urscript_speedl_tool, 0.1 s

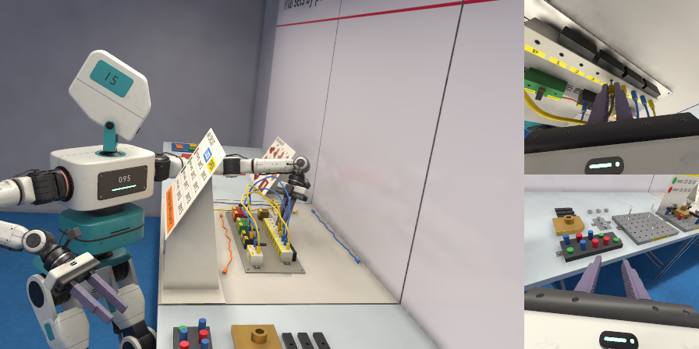R -281 634 987, 83 47 -31, -35 0 -94, 44. L 150 663 1770, -25 90 -36, 83 0 -56, 12. Base. Camera 752, 3 25 97, 99 -11 0

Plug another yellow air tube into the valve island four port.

speedl(in_tool([0.000, 0.000, 0.000, 0.00, 0.00, 0.00]), a=5) # right
rq_move(168) # right
speedl(in_tool([0.011, 0.007, 0.023, 0.00, 0.00, 0.00]), a=5) # left
rq_move(255) # left
set_base([0.000, 0.000, 0.00])
